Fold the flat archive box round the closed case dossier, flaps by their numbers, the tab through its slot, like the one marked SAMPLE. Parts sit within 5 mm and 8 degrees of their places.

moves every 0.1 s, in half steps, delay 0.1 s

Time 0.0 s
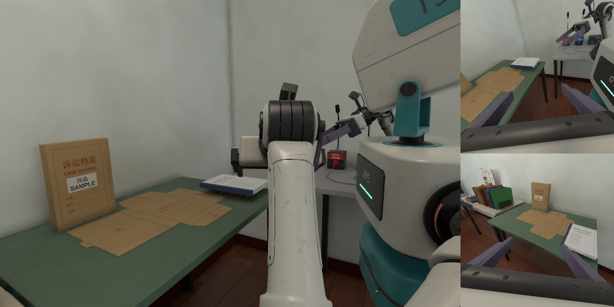C510 R572535475411546503509511599128e671568478 L522537388507544590600503491128e516569285

hold
R500496500 L500496500
R500486500e500486500 L500486500e500486500
R500472500e501472498 L500472500e500470500
R500458500e500460500 L500458500e500460500
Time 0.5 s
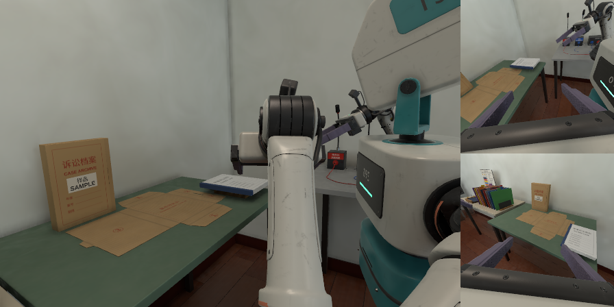C510 R572533475411546502509511599128e671566478 L522535388507544590600503491128e516568285

R500450500e498450506 L500450500e497452503
R500448500e498448506 L500448500e495450503
R500456500e499456502 L500456500e498456499
R500460500e500460500 L500460500e500460500
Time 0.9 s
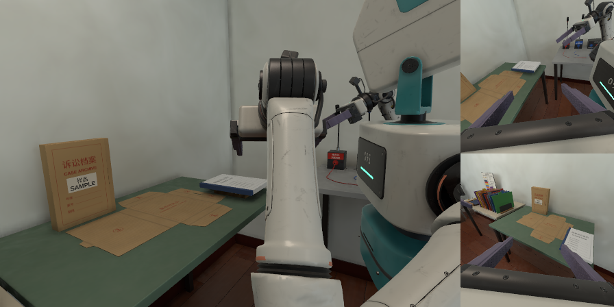C510 R572522475411546503509511599128e671555479 L522524388507544590600503491128e515558286

R500462500e501462498 L500462500e501462498
R500462500e501462498 L500462500e500462500
R500464500e500464500 L500464500e500464500
R500464500e500464500 L500464500e500464500
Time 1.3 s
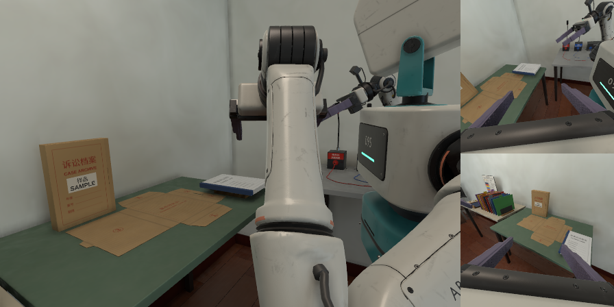C510 R572513475411546503509511599128e671547479 L522515388507544590600503491128e515549286

R500464500e500464500 L500464500e501464498
R500464500e500466500 L500464500e502464499
R500466500e499466496 L500466500e502466499
R500474500e503474490 L500474500e507472496
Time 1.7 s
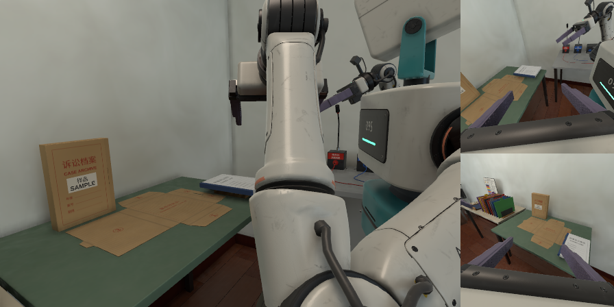C510 R572505475411546502508511599128e671539479 L522507388507544590600503491128e515541286

R500486500e502486492 L500488500
R500496500
hold
hold
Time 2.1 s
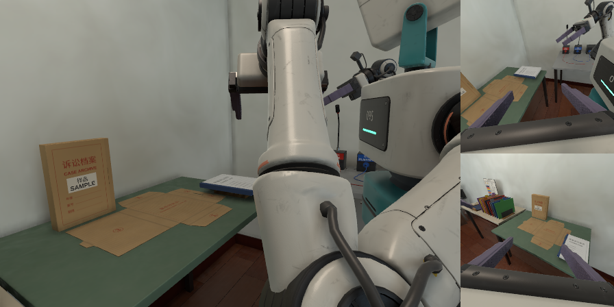C510 R572503475411546503509511599128e671535478 L522505388507544590600503491128e516537285

hold
L500498500
B501500497
B504500490
B508500481
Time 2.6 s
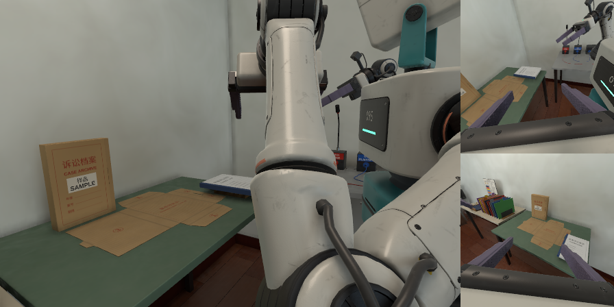C510 R572503475411546503509511599128e672535478 L522505389507544590600503491128e515537285

B511500472
B515499463
R502500501 B518499455
L499500502 B521499447
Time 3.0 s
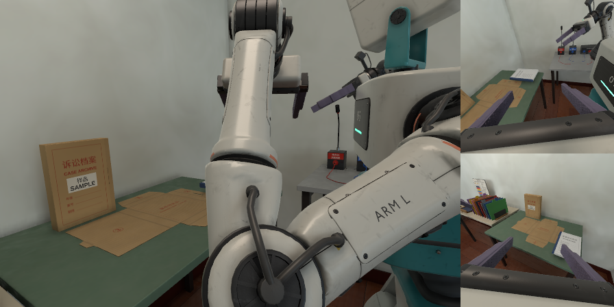C510 R577502480412546512519511598128e676535474 L519505399516544589598503481128e504537295

L499500502 B523499441
R500500500 B525499435
B527498430
B529498426
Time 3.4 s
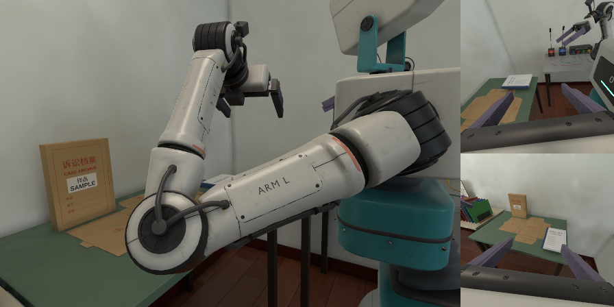C510 R588503488416546528537511592128e683535463 L515505419532544584593503463128e482537318

B530498424
B531498421
B531497420
B531497420
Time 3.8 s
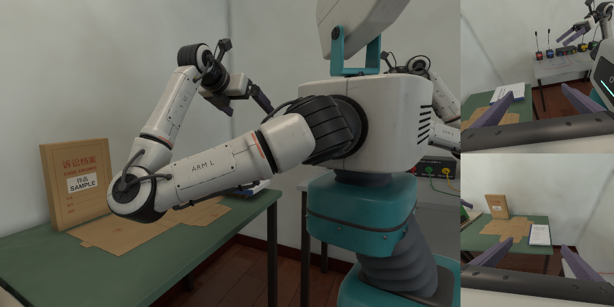C510 R603503494425546547558511581128e690535448 L516505445551544574581503442128e461537354

B531498422
B530498424
B529498427
B527498431
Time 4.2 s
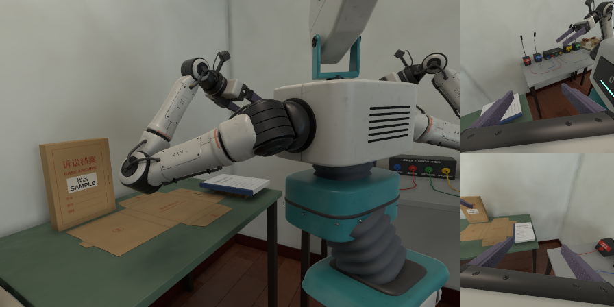C510 R620503497438546564575511565128e693535432 L524505470568544559565502424128e448537396

B525499436
B522499442
B520499449
B517499456
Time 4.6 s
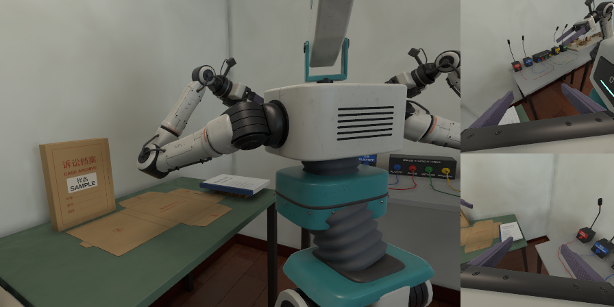C510 R633503496452546574586511549128e692535418 L534505488578544545549502413128e445537431

B514500464
B511500473
R498500499 B507500482
R498500501 L498500499 B503500491
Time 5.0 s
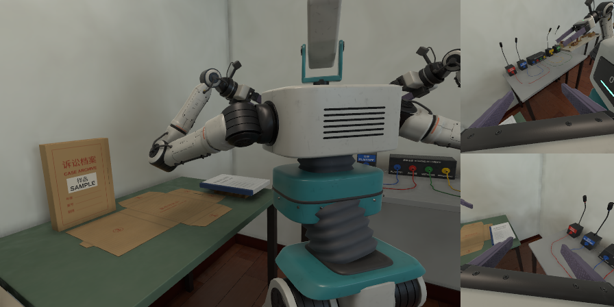C510 R640503495460546579591511540128e691535410 L540505497582544537540502409128e447537452

B504500503
B512500520
B523501538
L496502505 B531501552
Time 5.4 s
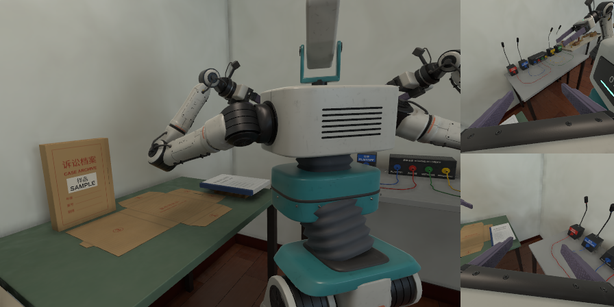C510 R637502500457546578590511543128e690535414 L537504499580544540543503410128e445537453

R496500505 B536502559
B537502560
B533502554
B525501542
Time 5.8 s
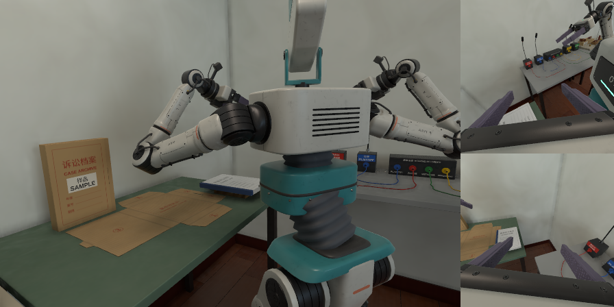C510 R615503527444546569580511558128e684535449 L517505507572544554559503419128e436537446

B515500525
hold
R506500495 L505498497
hold
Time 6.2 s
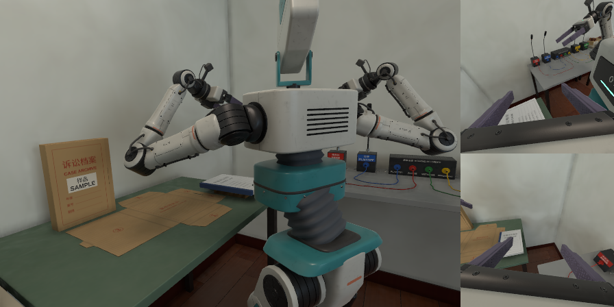C510 R606503535440547565577511563128e678535466 L509505509569544558564502423128e431537441

L500500500
hold
hold
hold
R498490499495490488460 L489524497488500511496
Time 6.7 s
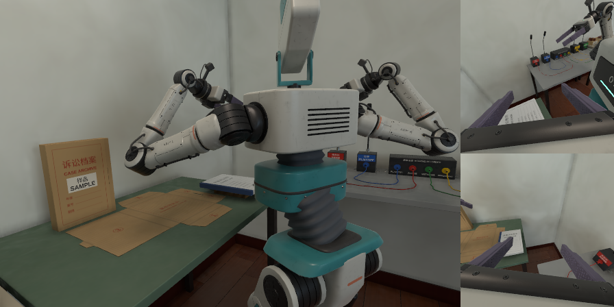C510 R607503534440546565577511563128e678535465 L510505509569544558563503423128e432537442

R492484498492480477460 L476550495477500520500
R474500496487478473460 L470558495472500523500
R456518495483480474500 L469556493472502525500
R443534502478482477500 L467556490474502525500
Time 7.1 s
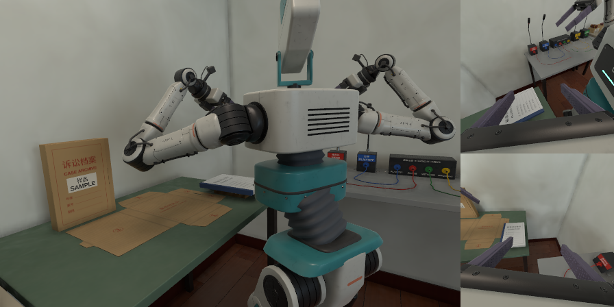C510 R604501534440558555570505571128e682523475 L506513508563559551563499423124e430533442

R436544512475486480460 L467556490474500525500
R429554521473488486462 L465556492474500525500
R426562526471492493500 L465558492474500525500e490464497
R428570524469496499500 L463560491474498525500e488454490
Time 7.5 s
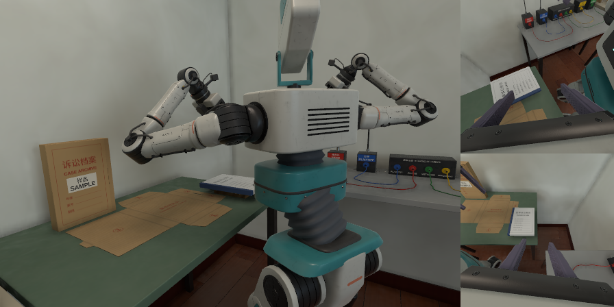C510 R590511536445576535562508578050e681509496 L498526506550579536563495422124e430527445

R429572522472498504500 L459558492476498526500e490454491
R429572527473498507500 L455560491476500526500e492454491
R432570532472498510500 L450564491476498526500e493466494
R434566541471498512500 L444570492476498526500e497474497
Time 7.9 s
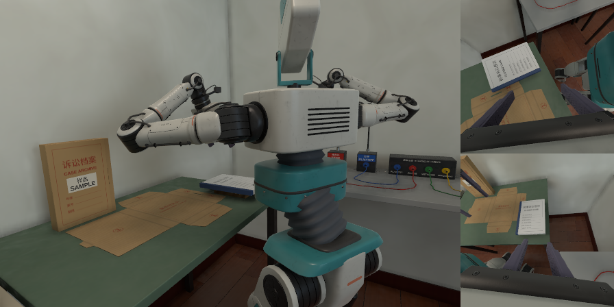C510 R574527541444582515560527576050e675507512 L489539504533593519565493424124e428517443

R434560547471500514500 L438574492477498527500e497476495
R435558551472500517500 L431574492482496524500e495476488
R436560552474500517500 L426576495487494521500
R436560554474500517500 L423572498493492517500
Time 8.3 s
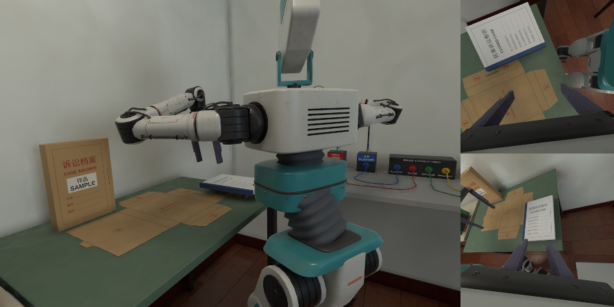C510 R559541550436577495554550568050e667511524 L476555502514599503568493427124e427512441

R435558556474498517500 L423570500497492511500
R435558556475498520500 L422566502503492505500
R437558556475498520500 L422564504508490500500
R439556557475498520500e433546543 L419560507516488496500
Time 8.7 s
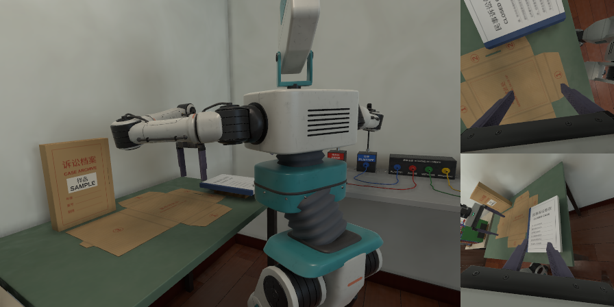C510 R544554562427565478545570556050e656520536 L459571502505600500572496431124e425517434

R439556557475498520500 L418556509519488491500
R439556557477496520500 L418552509523488486500
R441556558477496520500 L421550512524486484500
R450546548482498518500 L433540509521486485500
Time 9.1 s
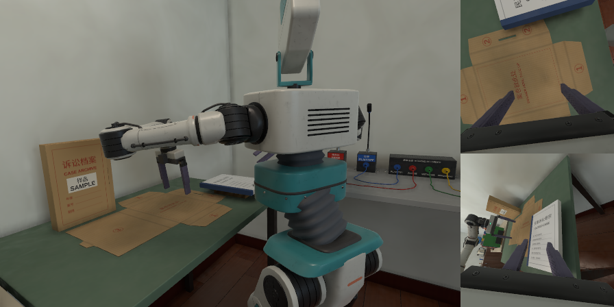C510 R531567573420547464532585542050e638532545 L441584504511598514578500438124e424521419

R461536540488498513500 L448530507516490488500
R466530536488498511500 L454524507516492490500
R474522525491498510500 L465520506512492493500
R488510513 L483510501
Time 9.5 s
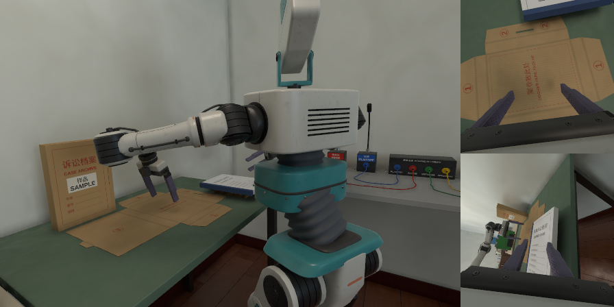C510 R521576582416532456520593530050e615540549 L428591506519594529583500444124e424524412

hold
L502498501500500500500
hold
hold
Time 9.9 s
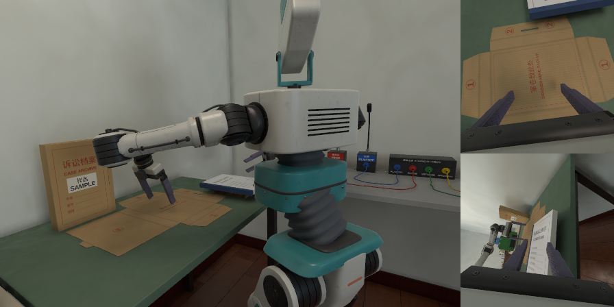C510 R519577584416530455518594529050e610541549 L425593506520593531584500446124e424524411

hold
R499528498498500499500 L502528501
R495556494 L502554499
R491564489 L501554498
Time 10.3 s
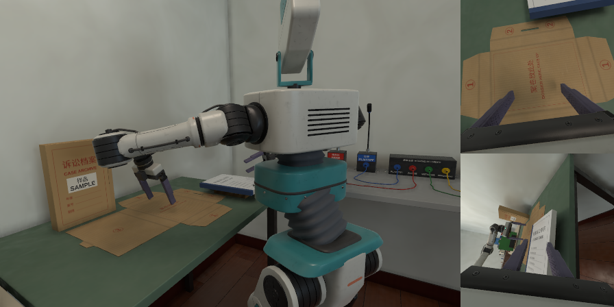C510 R519579584416530455518594529050e609542549 L425595506520593531584500446124e425525411

R487556481 L500536500
R481540471 L500518500
R477524464 L503508497
R476514462 L513508483500498500500
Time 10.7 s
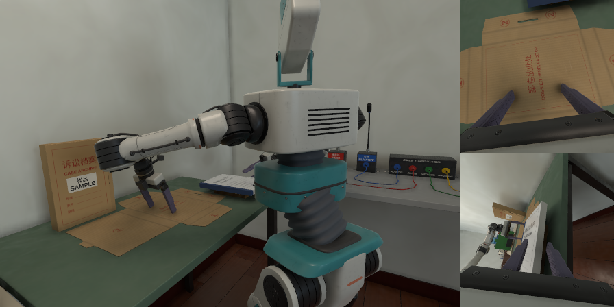C510 R516591579416530455518594528050e605547547 L426602506520593532584500446124e425527412

R479508466500500500492 L525508466500494500500
R486492477 L530508457500494500500
R493478489500500500480 L530508457500494500500
R495470494 L529508459498494501500
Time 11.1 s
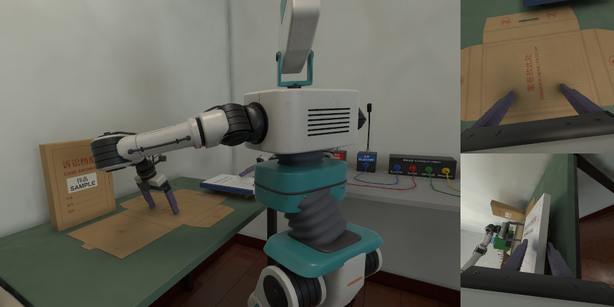C510 R512592572416530455518594528050e611550545 L430602501519592533586500449124e425526405

R494464492500500500460 L530508457498496501500
R493464489500500500469 L530508457498496499500
R497478491 L530508457500494500500
R497490497 L530508457498494499500
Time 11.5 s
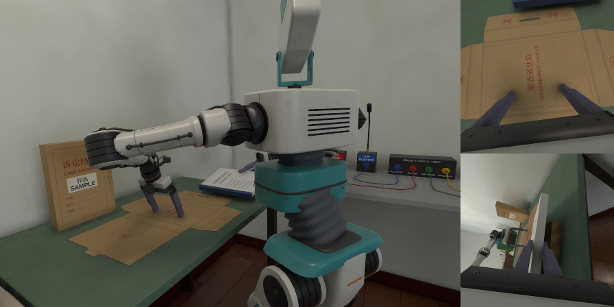C510 R511584570416528454517595527024e615548545 L436602492518592534588500453124e427522397

L530508457498496499500
L530508457498494499500
R499502502503500497500 L530508457498494501500
L532508457498494501500
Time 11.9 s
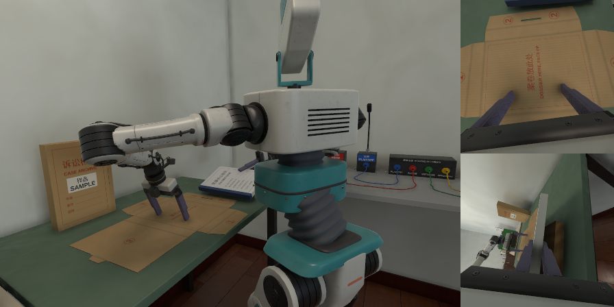C510 R510583570416528454517595527022e616547545 L442602484516592535590500457124e429518389

L529508459498496499500
L519508472
L508506488
L502496494
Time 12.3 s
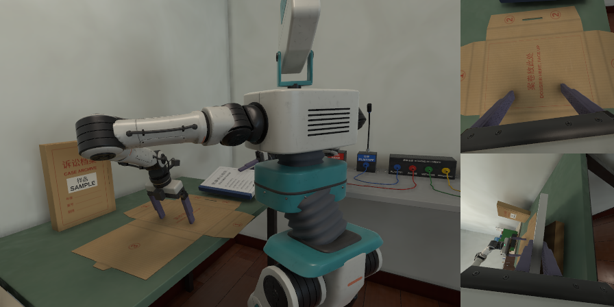C510 R510583570416529454517595527022e616547546 L447602477515592535592500460124e431514383

L498482491498500501476
L488462476
L479452452500500500500
L469466430
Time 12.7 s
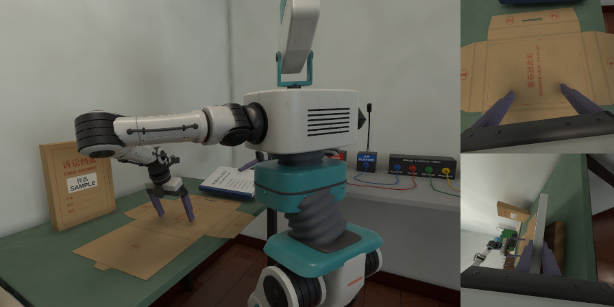C510 R510583570416528454517595527022e616547546 L446598474515593534592500460118e433511380

L467486421
L478496448
hold
hold
